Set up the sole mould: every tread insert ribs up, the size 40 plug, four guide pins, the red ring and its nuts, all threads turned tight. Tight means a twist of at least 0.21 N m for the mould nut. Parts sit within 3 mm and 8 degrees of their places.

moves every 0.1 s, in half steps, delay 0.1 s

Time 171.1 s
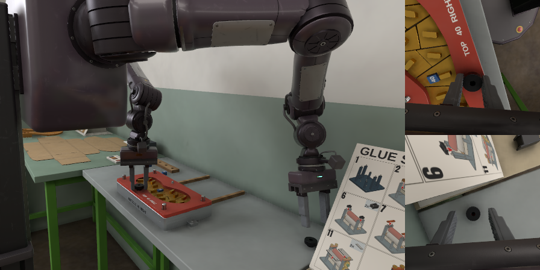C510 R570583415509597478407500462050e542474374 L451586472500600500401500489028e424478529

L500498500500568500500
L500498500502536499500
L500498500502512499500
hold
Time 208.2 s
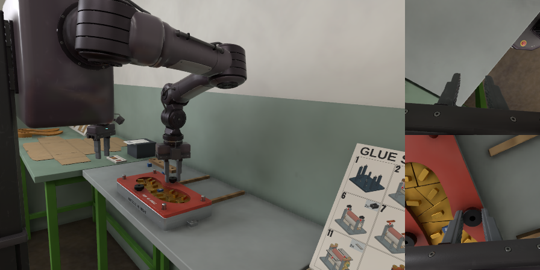C510 R476586490500600500596500527028e513490432 L401579535501600500462500408038e333483523

R499498498500512500500
hold
hold
R499498498500498500510
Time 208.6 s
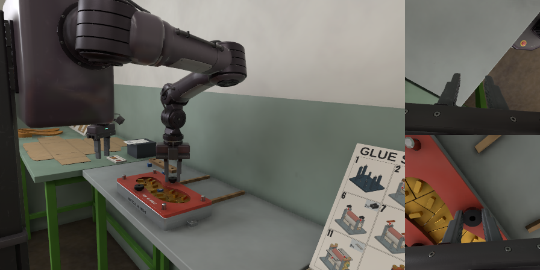C510 R476586490500600500599500511028e513489433 L401579535501600500462500408038e333483523

hold
hold
hold
R500500497500496500500
R502500496500474500500
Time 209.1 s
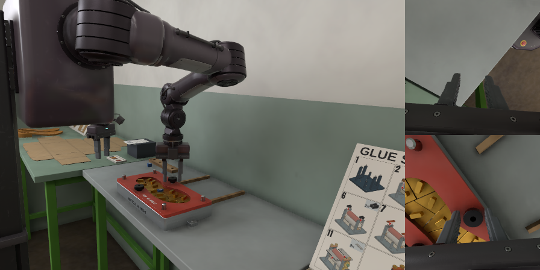C510 R476585491500600500599500511038e512489433 L401579535501600500462500408038e333483523

R502498496500448500500
R499498496500424500500
R498500497500404500500e491470512
R499498498503396500500
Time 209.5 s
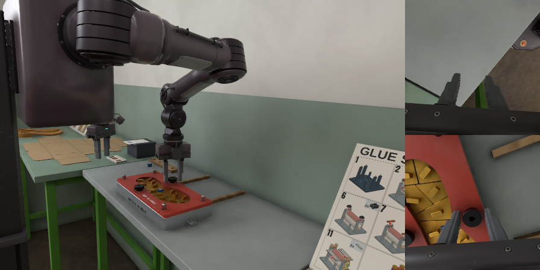C510 R476586491500600499589500546038e512487434 L401579535501600500462500408038e333483523

R500498497500396500500e488466514
R500498497500396500500
R500498497500394500500e486464514
R499498496500394500500
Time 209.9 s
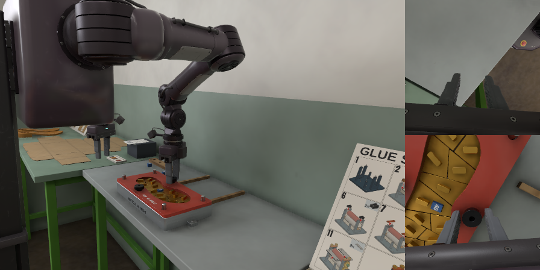C510 R476586491500600500529500596038e510479436 L401579535501600500462500408038e333484523

R498498497501396502500
R498500497501396502500e478464515
R500498497500394500500e481472512
R500498497500394500500e491492507
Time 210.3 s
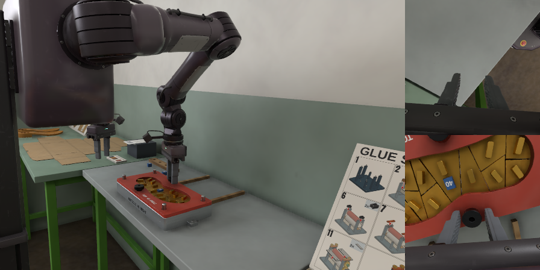C510 R476586491500600500450500587038e506471439 L401579535500600500462500408038e333483523

R500498497500396500500e497500502
R500498497502396499500e500502500
R500498497501394502500e500504500
R500498497501394502500e495498504
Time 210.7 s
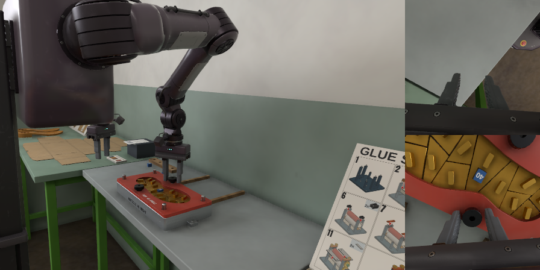C510 R476586491500600500403500524038e505470439 L401579535501600500462500408038e333483523

R500500497500396500500e495498504
R499500496500396500500e497502502
R498498497500396500500e497500502
R500498497500394500500e497498502
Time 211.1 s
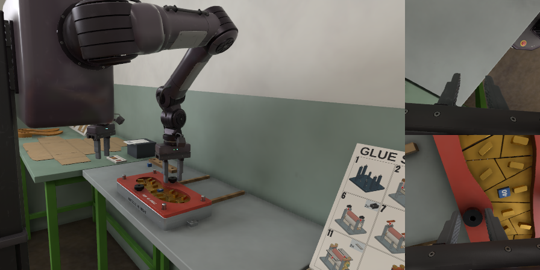C510 R476586491500600500416500446038e505469440 L401579535501600500462500408038e333484523

R500498497500394500500e501508502
R500498497500396500500e503510500
R500500497500398500500
R500500497500414500500e486486508
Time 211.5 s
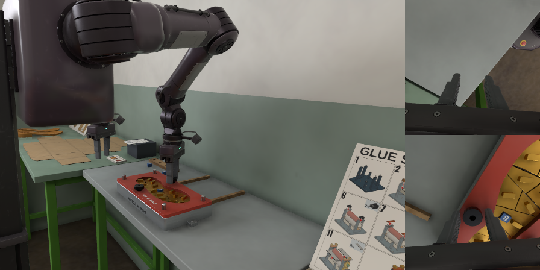C510 R476585491500600500480500402038e506470439 L401579535500600500462500408038e333483523

R498498497500436500462
R499498496500466500500
R500498497
R499498498501498502500
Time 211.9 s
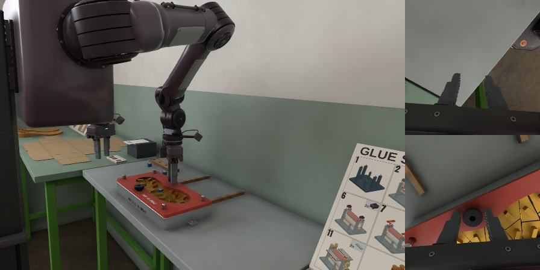C510 R476586491500600499529499404038e503466441 L401579535501600500462500408038e333483523

hold
hold
R499500498500504500500
R499500498500526500500
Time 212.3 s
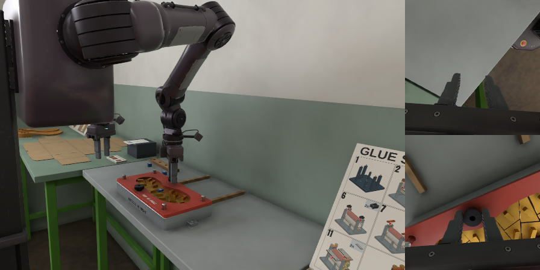C510 R476586490500600500530500405029e503466441 L401579535501600500461500408038e333483523

R499500498502552499500
R499500498502578499500
R499500498500596500500
R499500498501604502500
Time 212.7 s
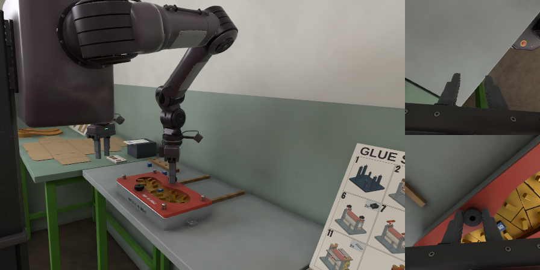C510 R476586490501600500494500400029e506470439 L401579535501600500462500408038e333483523

R499500498501606502500
R499500498500606500500
R499500498500606500500
R499500498500606500500
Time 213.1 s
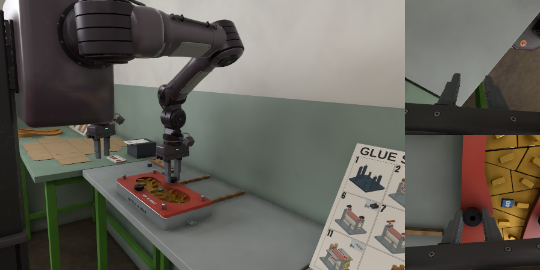C510 R476586491500600499424500435029e510478437 L401579535501600500462500408038e333483523

R499500498502606499500
R499500498502606499500
R499500498500606500500
R499500498500604500500
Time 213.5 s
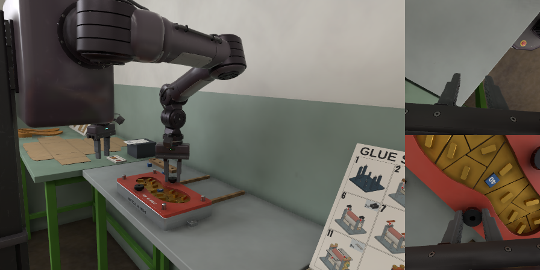C510 R476586491500600500401500511029e512486434 L401579535501600500462500408038e333483523

R499500498502604499500e500514497
R499500498502606499500e498504501
R499500498500606500500e498500501
R499500498500606500500e498500501
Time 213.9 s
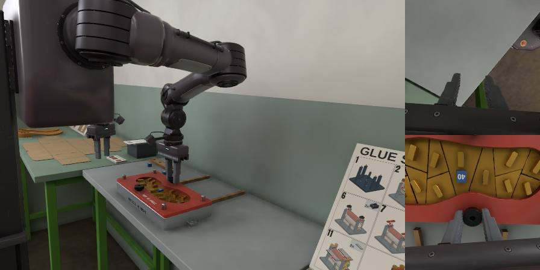C510 R476586491500600500439500579029e513490433 L401579535501600500462500408038e333483523

R499500498500604500500e498498501
R499500498500604500500e497506502
R499500498500606500500e498500501
R499500498500606500500e498500501
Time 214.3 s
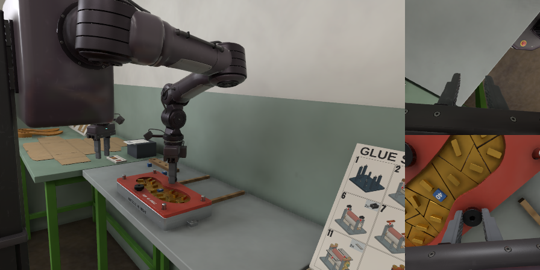C510 R476586490500600500515500599029e513490432 L401579535501600500462500408038e333483523

R499500498500606500500e498500501
R499500498500606500500e497504502
R499500498500602500500e495500507
R499500498500586500500
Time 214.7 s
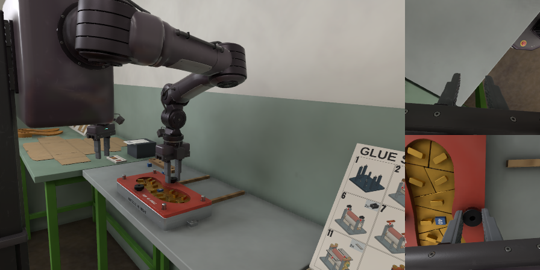C510 R476586490500600500582500557029e513490432 L401579535501600500462500408038e333483523

R499500498500564500500e497506502
R499500498500536500500
hold
hold
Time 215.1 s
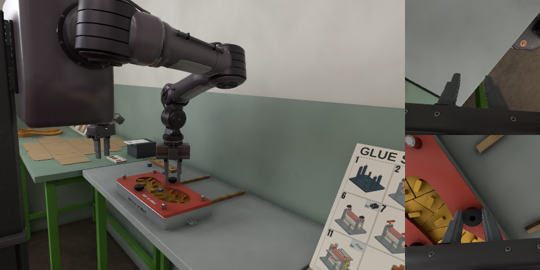C510 R476586490500600500599500511029e513491432 L401579535501600500462500408038e333483523

R499500498502498499510
R499500498502498499509
hold
hold
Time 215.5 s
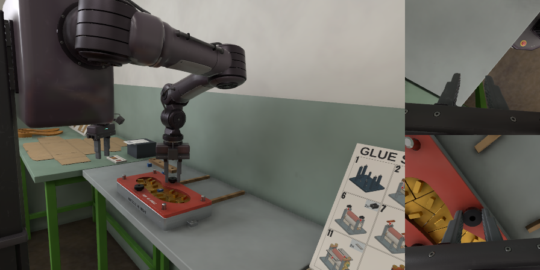C510 R476586490500600500599500511029e513491432 L401579535501600500462500408038e333483523

hold
R500498497500500500500
R500498497500496500500
R500498497500474500500
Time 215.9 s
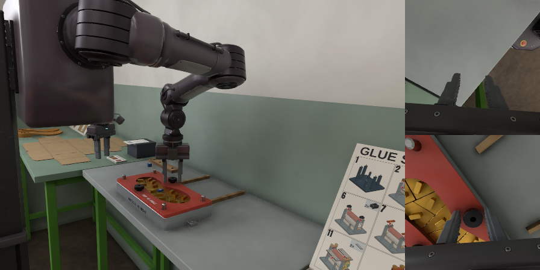C510 R476586491500600500599500511038e512491433 L401579535501600500462500408038e333483523

R499498496500448500500e496480508
R499498496500424500500
R500498497501404502500
R500498497501396502500e493464511
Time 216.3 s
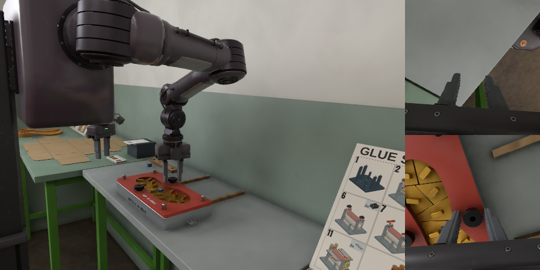C510 R476586491500600500589500546038e512487434 L401579535501600500462500408038e333484523

R500500497500396500500
R499498498500396500500
R499498498500396500500
R500498497502394499500
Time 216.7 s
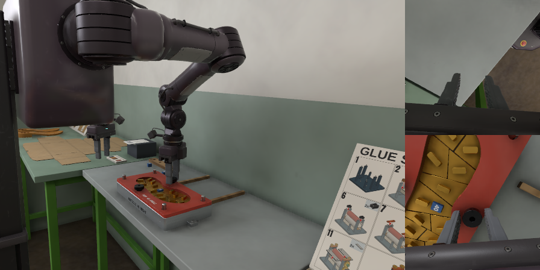C510 R476586491500600500529500596038e510480436 L401579535501600500462500408038e333484523

R500498497500394500500e480460516
R499498496500396500500
R499498496501396502500
R500498497501396502500e488482507
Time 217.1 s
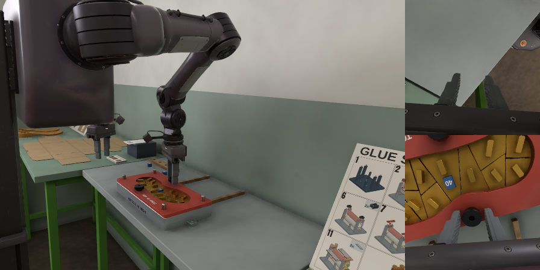C510 R476586491500600500451500587038e507472439 L401579535501600500462500408038e333484523

R500498497500396500500e494498505
R499500496500396500500e497500502
R499500498500394500500e497500502
R500498497500394500500e501508502
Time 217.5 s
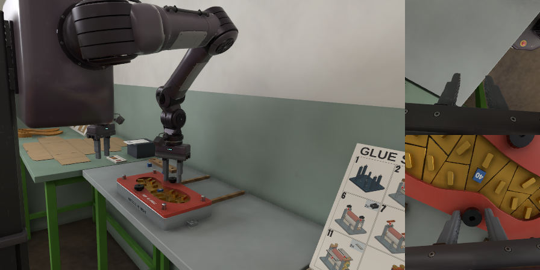C510 R476586491500600500403500525038e505469440 L401579535501600500462500408038e333484523

R498498497500396500500e503508500
R500500497501396502500e498500501
R500500497501394502500e498500501
R500498497502394499500e498500501
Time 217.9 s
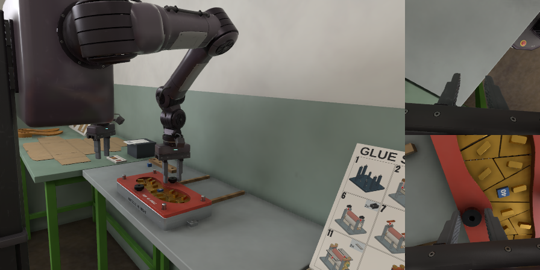C510 R476586491500600500415499447038e505470440 L401579535500600500461500408038e333483523

R500498497500396500500e498502501
R500498497500396500500e497502502
R499498498500398500500e498500501
R499498496500414500500
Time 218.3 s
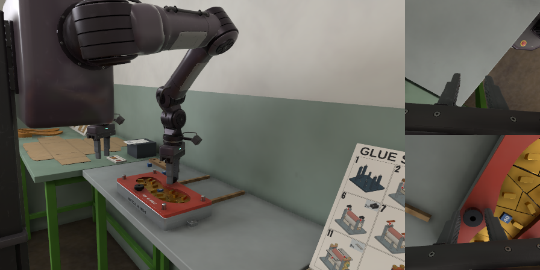C510 R476586491500600500479500402038e505469439 L401579535501600500462500408038e333484523

R500498497500436500462
R499498498500466500500
R500500497500490500500
hold
